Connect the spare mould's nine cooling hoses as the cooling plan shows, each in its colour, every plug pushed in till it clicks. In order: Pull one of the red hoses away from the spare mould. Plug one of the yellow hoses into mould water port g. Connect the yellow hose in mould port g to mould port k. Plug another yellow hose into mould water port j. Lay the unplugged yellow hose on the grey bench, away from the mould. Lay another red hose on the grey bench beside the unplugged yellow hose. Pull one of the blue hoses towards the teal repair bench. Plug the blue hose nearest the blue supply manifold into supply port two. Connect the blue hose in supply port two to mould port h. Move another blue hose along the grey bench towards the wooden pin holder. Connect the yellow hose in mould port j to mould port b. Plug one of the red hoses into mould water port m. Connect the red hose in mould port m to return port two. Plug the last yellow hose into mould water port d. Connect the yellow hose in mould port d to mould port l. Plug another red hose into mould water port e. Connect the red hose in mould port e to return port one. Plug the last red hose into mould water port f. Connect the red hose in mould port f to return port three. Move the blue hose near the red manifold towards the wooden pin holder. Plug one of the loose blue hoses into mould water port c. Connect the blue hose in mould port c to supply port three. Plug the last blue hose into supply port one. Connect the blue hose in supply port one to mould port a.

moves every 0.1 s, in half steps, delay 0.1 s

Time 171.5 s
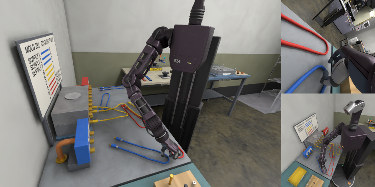C526 R544640360496596473599500487015t514520591i514558591m506537559r491534554l482533548e492569424

R502478506r500500501l500500501
R496462506
R491446504
R477434497e457468501
R463428489e454460498
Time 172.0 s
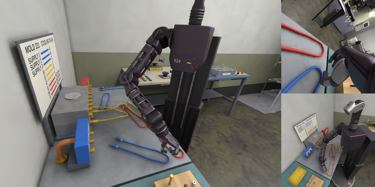C526 R543632361496596473599500487016t514520591i514559592m505537563r492534555l482533550e487566425

R454426484e458458498
R454424482e461456499
R456424482
R458426483
R466438486
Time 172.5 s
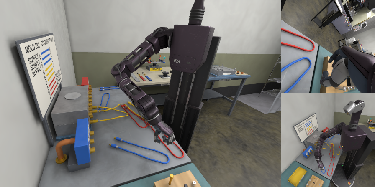C526 R531613358496596473599500487016t514520591i514559592m505537563r492534555l482533550e476555425

R475454491
R487474495
R497492497
hold
hold
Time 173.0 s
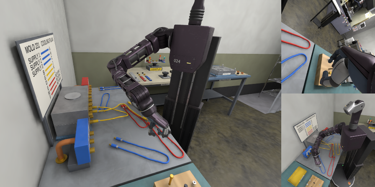C526 R525602356496596473599500487016t514520591i514559592m505537563r492534555l482533550e472549425

hold
Rt500499503i500503504m500500503
Rt500491511i501513512m499504519
Rt501479514i501524513m499521536
Rt500475509i503525507m501541537
Rt499479502i504514500m503544524
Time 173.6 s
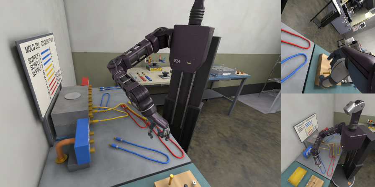C526 R525603355496596473599500487044t515506603i515580606m505544590r492534555l482533550e472550425

Rt498489499i502506498m500535508
Rt499494499i503502500m500519501
hold
Rt500499500
hold
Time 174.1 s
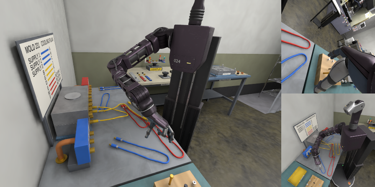C526 R525603355496596473599500487081t513489603i520589604m505589606r492534555l482533550e472550425

R502498499500502500500
R500498494498506501500
R495498489496512502500
R493496483496520502500e494492500
R488490477494526500500e492488501
R486486471490530498500e493490503
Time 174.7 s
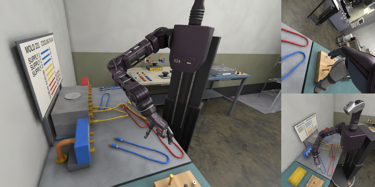C526 R523602353493596472598500479081t513489603i520589604m505589606r492534555l482533550e472549425

R486482467487532495500e492490506
R485476465484534492500e490490506
R489468463481536486500e490488506
R494460464479536481500e488486507
R499450466476532473500e487484510
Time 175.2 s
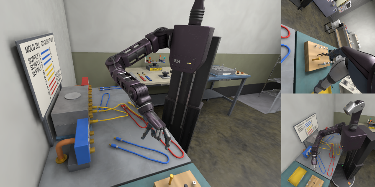C526 R519596344490592463587490451081t513489603i520589604m505589606r492534555l482533550e469546426

R509442470472524468500e489486509
R528426469463508468500e489478500
R560414473453482476500e496476484
R589414489449456491500e501470471
R606424514451438501500e504464464
